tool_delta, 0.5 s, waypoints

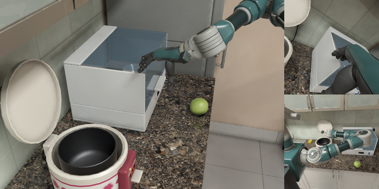R 41 475 840, -28 95 12, -79 -30 54, 96, tips 15 -12 123, 21 105 125, 4 106 125, -13 107 122, -28 103 103. Camera 1687, 0 54 84, 100 0 0

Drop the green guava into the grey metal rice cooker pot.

R323422532521493514500t500500500i500501500m500500500r500500500l500501500
